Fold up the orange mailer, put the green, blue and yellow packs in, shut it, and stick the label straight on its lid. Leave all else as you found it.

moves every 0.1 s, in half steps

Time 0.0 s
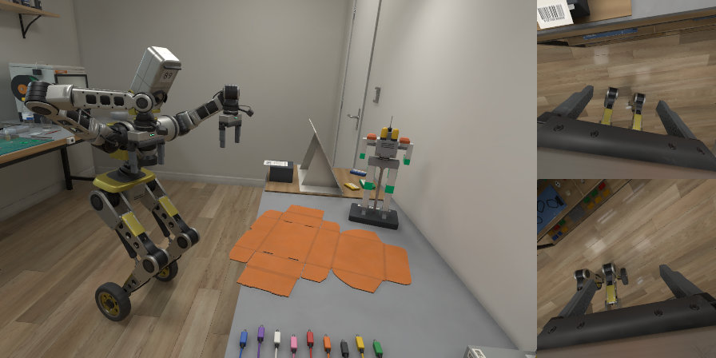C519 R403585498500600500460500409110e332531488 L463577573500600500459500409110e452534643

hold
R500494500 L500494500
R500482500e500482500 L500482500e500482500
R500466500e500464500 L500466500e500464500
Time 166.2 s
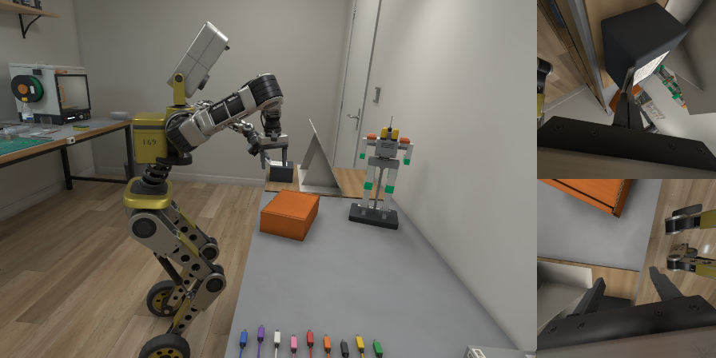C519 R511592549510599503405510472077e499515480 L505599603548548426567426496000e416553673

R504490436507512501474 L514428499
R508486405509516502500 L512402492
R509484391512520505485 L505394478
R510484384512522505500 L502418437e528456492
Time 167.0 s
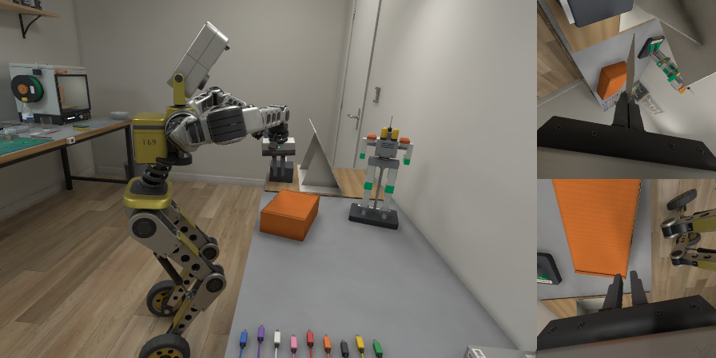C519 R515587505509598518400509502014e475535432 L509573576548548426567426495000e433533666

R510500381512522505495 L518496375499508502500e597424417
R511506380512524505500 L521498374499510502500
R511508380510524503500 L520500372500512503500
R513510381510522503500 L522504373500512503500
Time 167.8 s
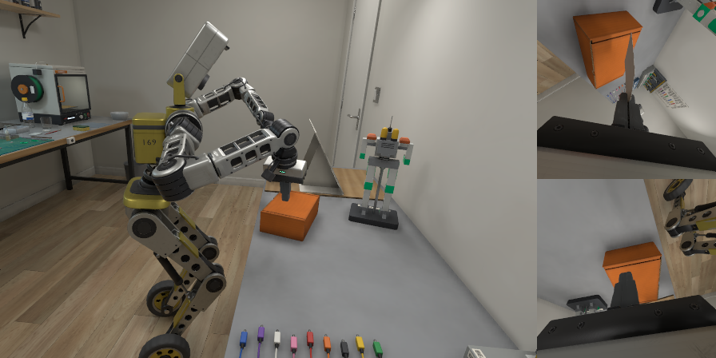C519 R519589457512594532406500533000e448565420 L519574520532550420568428483000e469522624

L527512377499512502500
L526516389499510502500
R502500501 L526518402499508502500
L523520425497506500500
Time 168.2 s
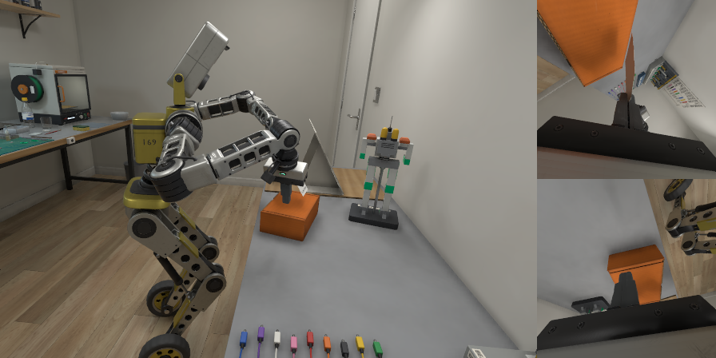C519 R519589456512594532406500534000e448565420 L524577495525550417567429477000e478535603

L519520451498506499500
L513512477
hold
hold
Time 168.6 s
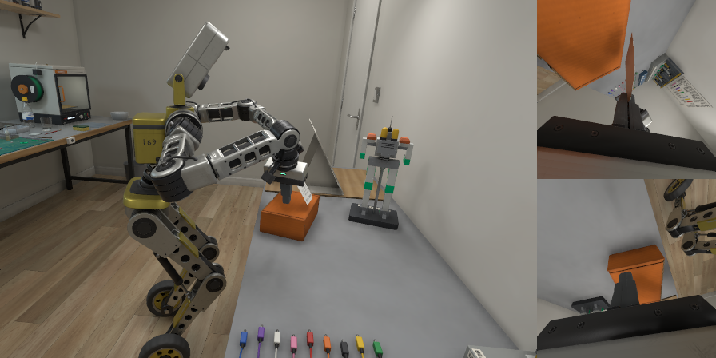C519 R519589456512594532406500534000e448565420 L526580488523550416566429475000e479542597

hold
L500522500499500502500
L496544499
L476556507
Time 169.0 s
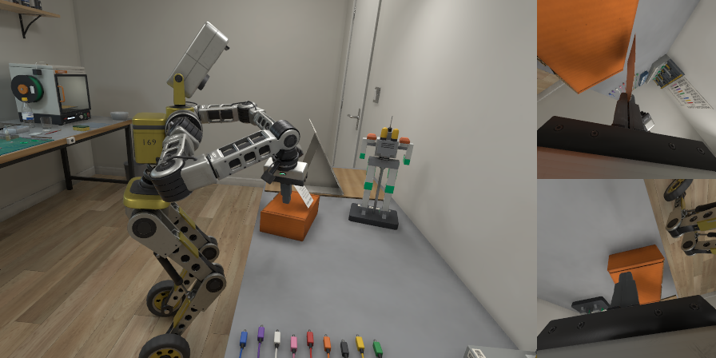C519 R519589456512594532406500534000e448565420 L526585488522550416566429476000e480545597

R502502504500498500500 L456560516
R513506521495484503500 L460556517
R527512543488468505500 L474552510500502500500
R539520563485452509500 L488542505
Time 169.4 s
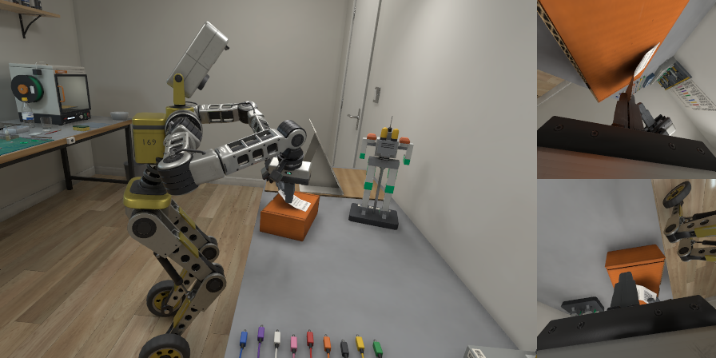C519 R522591460506596529403499522000e454559421 L518597491522549416566429476000e480546600

R544524575483442512500 L495530503
R546526582484438513500 L499514502
R545526584489438517500
R539526576492444516500 L500500500
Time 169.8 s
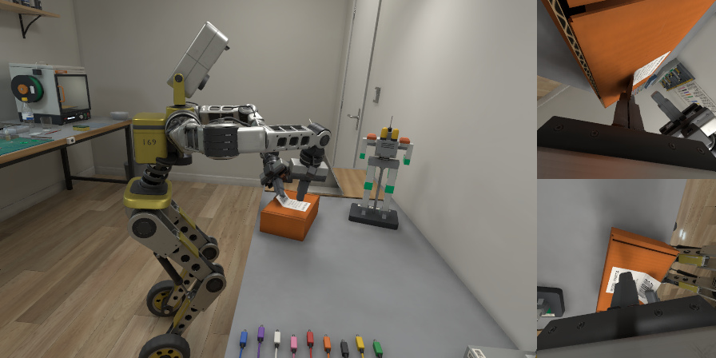C519 R532596478485598515403488477000e478540433 L517601491522549416566429475000e480548600

R529526563495454512500
R516530534499474507500
R505534509
R500530500
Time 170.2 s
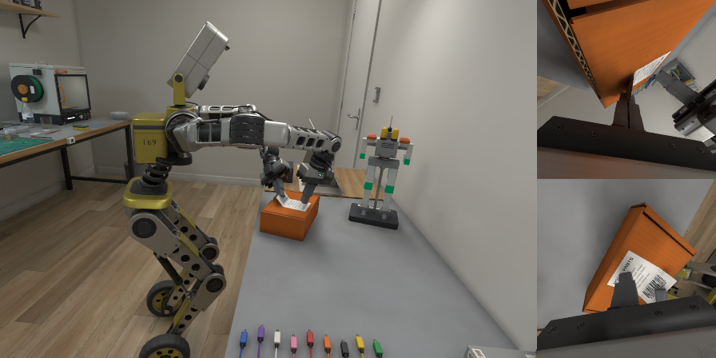C519 R536603486475596509412481457000e490538443 L517601491522549416566429475000e480548600

R500520500
R500510500
hold
R497496500500500500500
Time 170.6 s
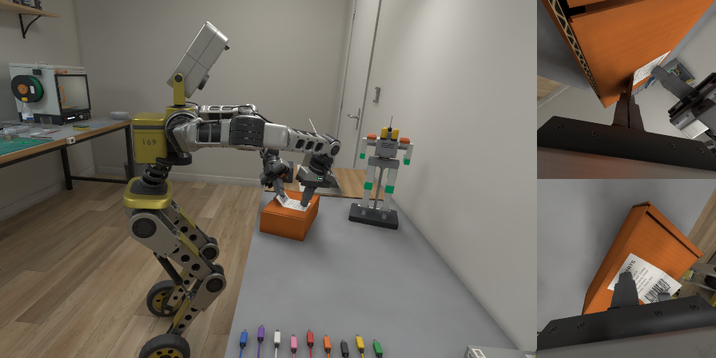C519 R536605486476597509411482457000e490539443 L517601491522550416566429475000e480548600

R490488502
R467486512
R448494519
R459510515
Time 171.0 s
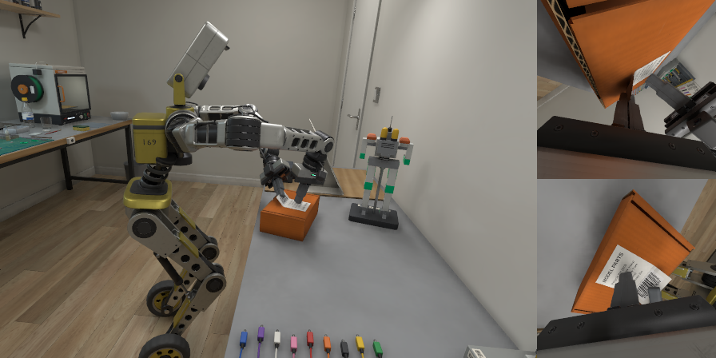C519 R529603489476597509411482457000e487539440 L517601491522550416566429475000e480548600

R484520507 L500500500500500500510
R496518502 L500498500499500502509
L498496499
L498496499500500500500
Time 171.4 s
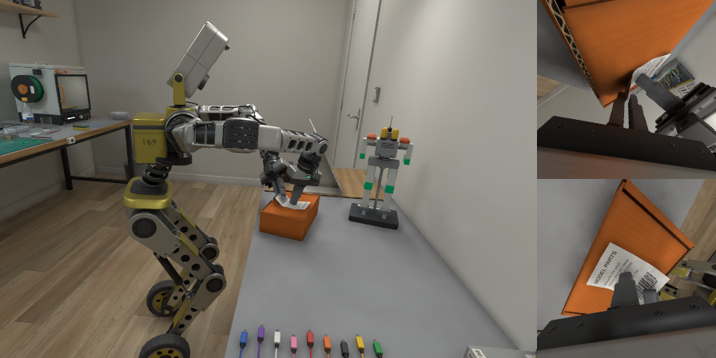C519 R527605490476597509411482457000e486540439 L518601491522549416566429476009e480548600

L499496502
L497492513
L494484529
L490474544
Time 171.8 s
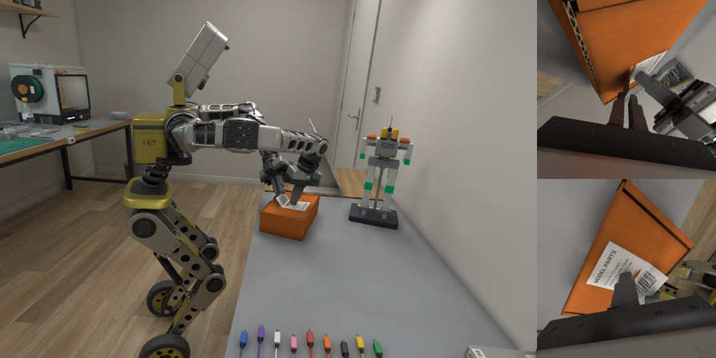C519 R527606490476597509411482457000e486540439 L517598494522549416566429476009e480545603

R498504499 L485466555500500500521
R497492500 L483454564
R490482502 L485446568500500500540e477458572
R467484512 L495448569500500500530e476480576
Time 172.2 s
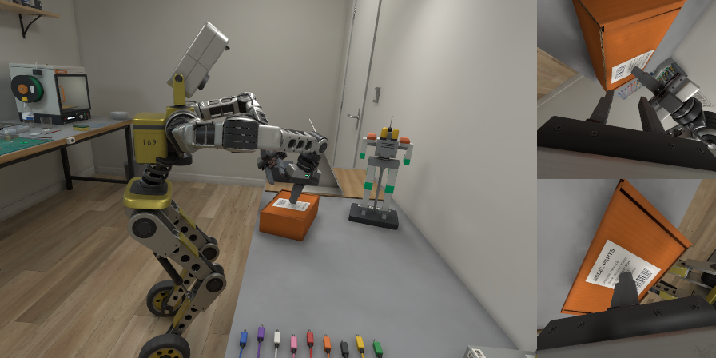C519 R526604490476597509411482457000e485539438 L513589508522549416566429476049e476535616

R447496521 L507458570e478506577
R459514515 L512474577e477524575
R482524506 L509486580e474530572
R497520500 L505494569e475530562
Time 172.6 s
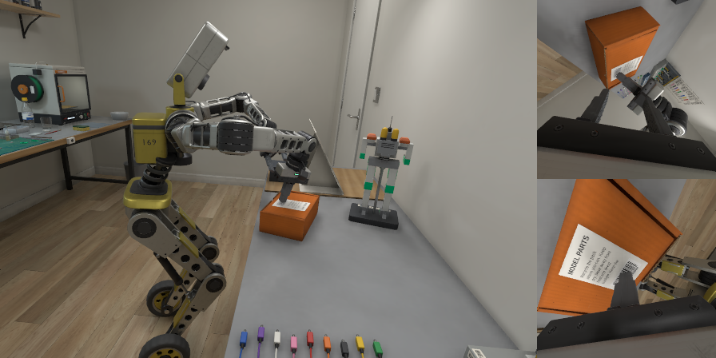C519 R518606493476597509411482457000e483541436 L515582525522549416566429476060e471538633

R500502500 L503496549e480520543
R500482500 L502498525e490508518
R501456498500500500515
R506432487
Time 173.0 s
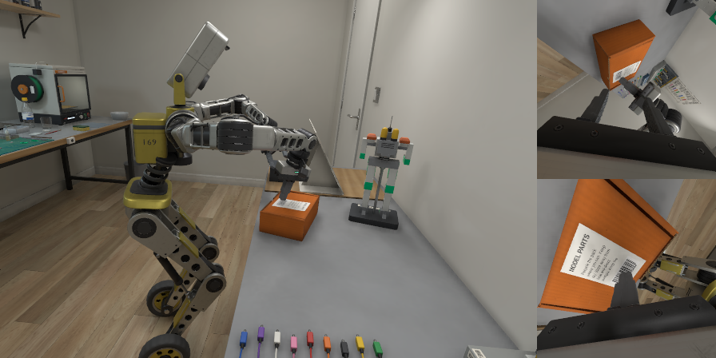C519 R518603493476597509411482457000e482540436 L515582532522549416566429476060e468541639

R512420473500500500534 L500500500
R516420462
R520426454500500500517
R518438456e491484498
